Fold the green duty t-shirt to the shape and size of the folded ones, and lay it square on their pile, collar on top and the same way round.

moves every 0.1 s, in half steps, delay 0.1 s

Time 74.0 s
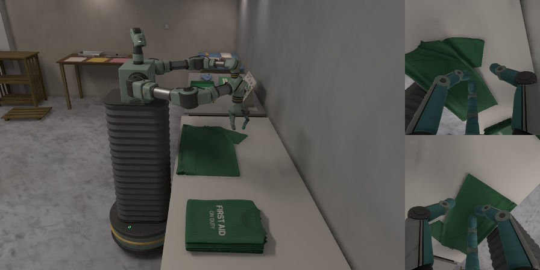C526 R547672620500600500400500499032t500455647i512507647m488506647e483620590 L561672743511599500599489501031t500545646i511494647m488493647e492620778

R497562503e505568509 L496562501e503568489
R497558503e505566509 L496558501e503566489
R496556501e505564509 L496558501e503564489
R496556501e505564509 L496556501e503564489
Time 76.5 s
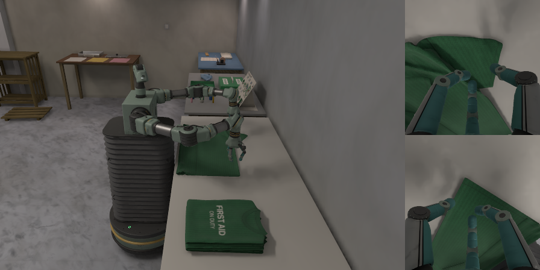C526 R547721620500600500400500499032t500455647i512507647m488506647e483670590 L561721743511599500599489501031t500545646i511494647m488493647e492669778

hold
hold
hold
hold
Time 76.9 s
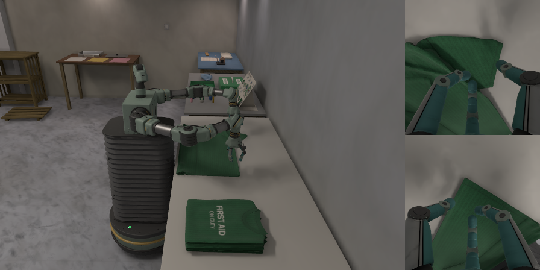C526 R547721620500600500400500499032t500455647i512507647m488506647e483670590 L561721743511599500599489501040t500558646i511494647m488493647e492669778

hold
hold
hold
Rt500493500
hold
Rt500494500
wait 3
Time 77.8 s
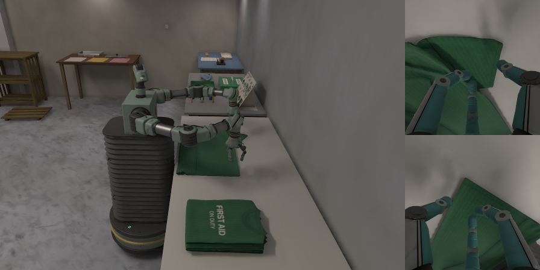C526 R547721620500600500400500499036t500448647i512507647m488506647e483670590 L561721743511599500599489501040t500558646i511494647m488493647e492669778

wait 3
R499500501 L501502501
R501504501 L504506502
R505512503 L510512502
R508518503 L514516501499500499500
R510524502 L520522501
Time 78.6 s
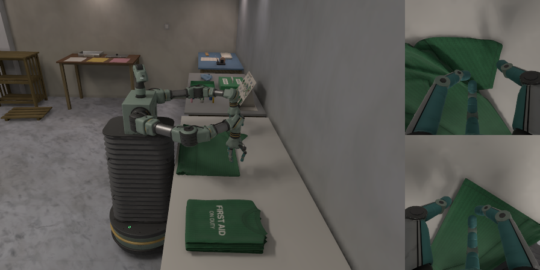C526 R548723620500600500400500499036t500448647i512507647m488506647e484671591 L562723744511599500599489501040t500558646i511494647m488493647e493671776

R511528501 L523526501500500497500
R511530501 L523530501500500497500
R511532501 L523534501
R508534500 L520534501500500497500
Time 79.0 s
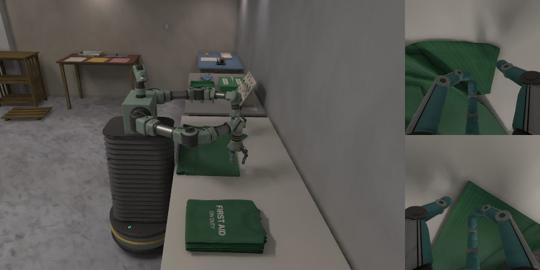C526 R551728620500600500400500499036t500448647i512507647m488506647e485674593 L567728744512599500599488501040t500558646i511494647m488493647e494674772

R507534502 L517534501
R504534502 L514534501499500496500
R501536501 L510536502
R500536503501500499500 L507536502
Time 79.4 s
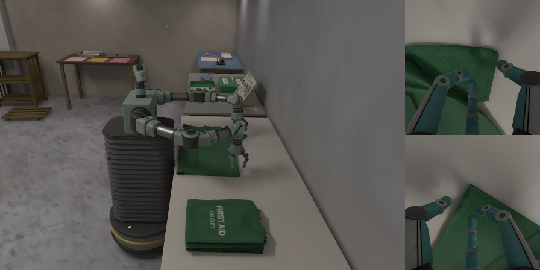C526 R552734620500600500400500499036t500448647i512507647m488506647e486678594 L570734744513599500599487501040t500558646i511494647m488493647e495677768

R499538501 L506536500
R497534500 L504536502
R497530500 L501530501
R497524500 L499524501
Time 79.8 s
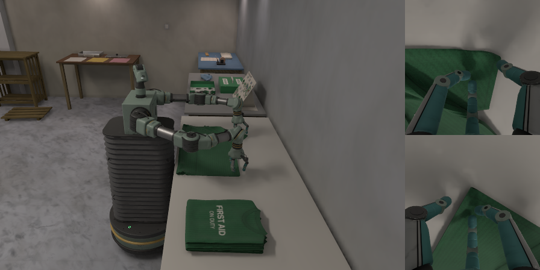C526 R552740620500600501400500499036t500448647i512507647m488506647e486682594 L571740744514599499599486501040t500558646i511494647m488493647e495681766

R499518501 L497518500
R497510503
hold
hold
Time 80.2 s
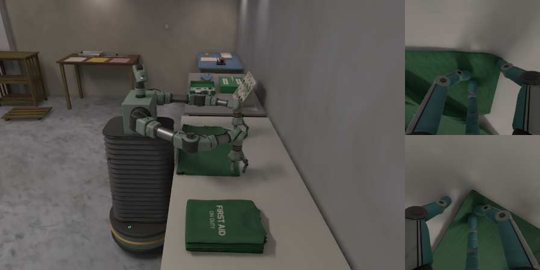C526 R552742620500600501400500499036t500448647i511506646m489506646e486683595 L571742744514599499599486501039t500558646i511494646m489494646e495682765

hold
L496504501501500501500
L493504501500500503500
L490504501501500504500
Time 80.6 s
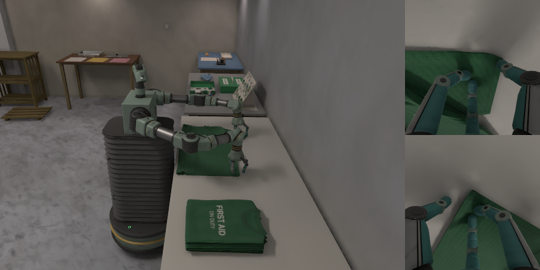C526 R552742620500600501400500499036t500448647i511506646m489506646e486683595 L571742744514599500599486501039t500558646i511495646m489494646e495682764

L486504502501500507500
L483504502501500510500
L480504502499500511500
L477504502499500511500
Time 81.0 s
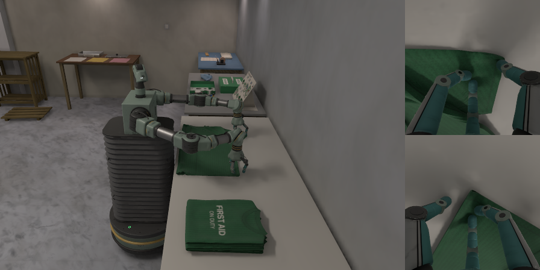C526 R552742620500600501400500499036t500448647i511506646m489506646e486683595 L570742744509600500600491501037t500558646i510496646m490495645e496681762

L477504502499500511500
L477504502501500513500
L480504502499500511500
L482504500501500510500
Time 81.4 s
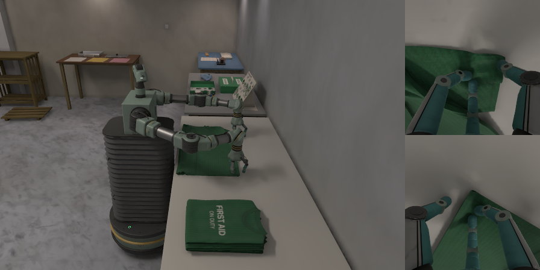C526 R552742620500600501400500499036t500448647i511506646m489506646e486683595 L567742744503600500600497501037t500558646i510496645m490495645e496681760

hold
hold
L490504501500500503500
hold
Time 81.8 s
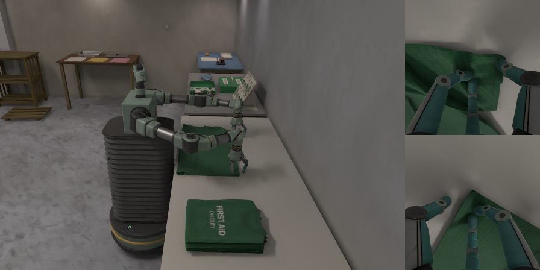C526 R552742620500600501400500499036t500448647i511506646m489506646e486683595 L566742744501600500600499501037t500558646i510496645m490495645e496681758

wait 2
Lt500497500
Lt500474500
hold
Lt500476500
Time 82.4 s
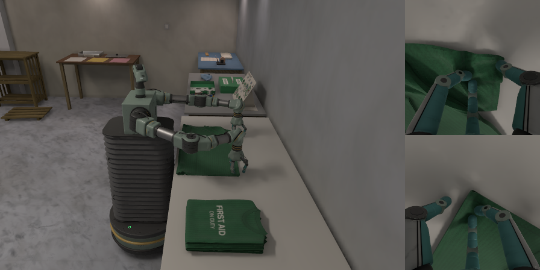C526 R552742620500600501400500499036t500448647i511506646m489506646e486683595 L566742743501600500600499501029t500546647i510495646m490495646e496681758

hold
hold
hold
hold
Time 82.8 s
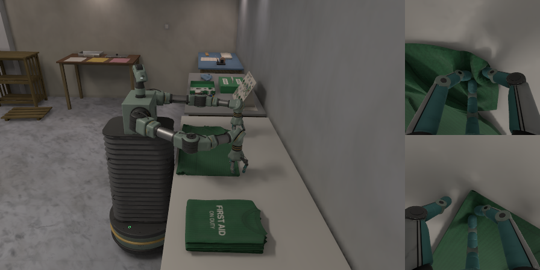C526 R552742620500600501400500499036t500448647i511506646m489506646e486683595 L566742743501600500600499501018t500529647i510495646m490494646e496681758

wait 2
Rt500521500
Rt500523500
Rt500523500
hold
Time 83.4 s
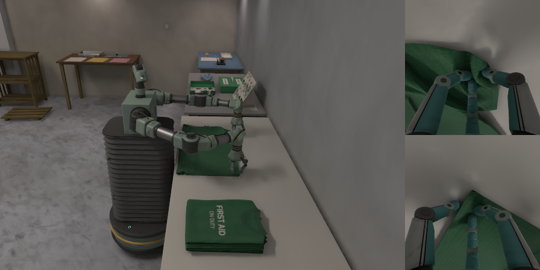C526 R552742620500600501400500499021t500470647i511506646m489506646e486683595 L566742743501600500600499501018t500529647i510495646m490494646e496681758

hold
hold
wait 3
Lt500486501i490505495m510505495
Lt500479496
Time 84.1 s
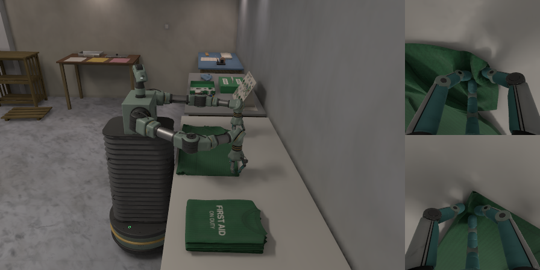C526 R552742620500600501400500499018t500475647i511506646m489506646e486683595 L566742743501600500600499501018t500528647i510495646m490494646e496681758

Lt500478495
Lt500477491
hold
L491504502
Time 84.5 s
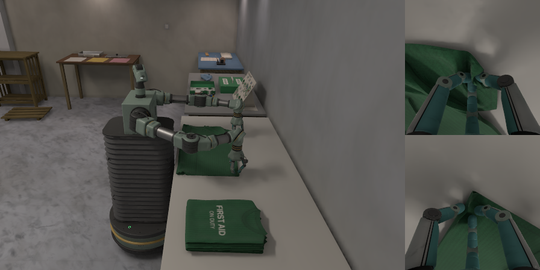C526 R552742620500600501400500499018t500475647i511506646m489506646e486683595 L566742743501600500600499501001t500511646i506495644m495495644e496681758

hold
Li495506497
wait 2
Rt500518498i490494495m510494495
Rt500522494
Rt500523493i491495496
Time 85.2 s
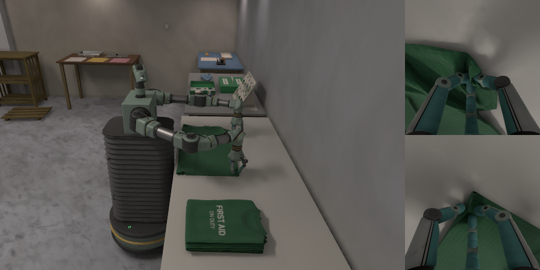C526 R552742620500600501400500499006t500483647i507504644m493504645e486683595 L566742743501600500600499501002t500510646i506493645m495493644e496681758

Rt500524488
Rt500524488
hold
Rt500522487
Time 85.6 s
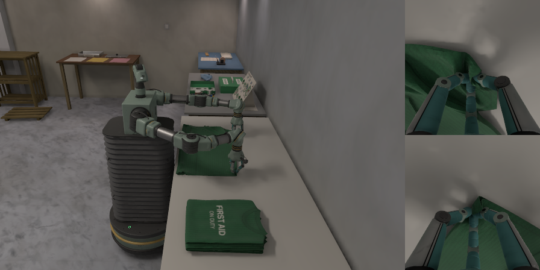C526 R552742620500600501400500499001t500492646i505507644m494507644e486683595 L566742743501600500600499501002t500509646i506493645m495493644e496681758

hold
Rt500522487
Rt500522487
Rt500523487
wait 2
Rt500522486
Rt500523486
L491504502
R496500501 L491500502
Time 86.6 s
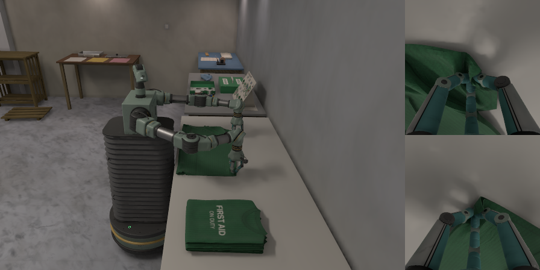C526 R552742620500600501400500499002t500496647i506510645m494510645e486683595 L566742743501600500600499501002t500509646i506493645m495493644e496681758

R496498501 L491494502500500500500
R496494501t500523486 L490486504
R497488500 L491476505
R496482501 L491466505499500499500
R496478501 L491460502500500497500
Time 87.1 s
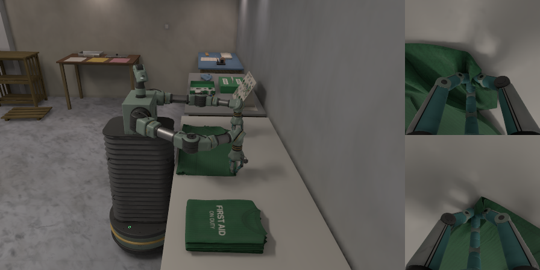C526 R552741620500600500400500499003t500497647i506510645m494511645e486682595 L566740744500600500600500501002t500509646i506493645m495493644e496680760

R496476501 L490456504500500497500
R497476500 L490454504
R497476500 L490456504
R497476500 L490456504500500497500
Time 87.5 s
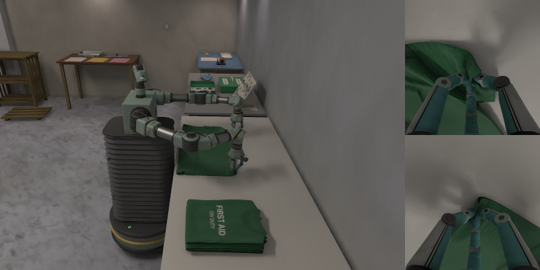C526 R552738620500600501400500499003t500497647i506510645m494511646e486680594 L565734744502600500600498501002t500509646i506493645m495493644e496677764

R496478501 L490456504
R496478501e507496507 L491456505e498474510
R493478501e504488504 L490456504499500499500
R494476500 L490458504499500499500
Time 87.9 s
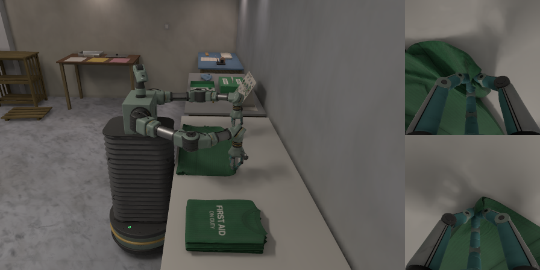C526 R552735620500600501400500499003t500497647i506510645m494511646e485679594 L565727745503600500600497501002t500509646i506493645m495493644e495673767

R494476500 L490456504500500497500
R493478501 L490458504500500497500
R493480501 L490460504
R494482500 L490466504
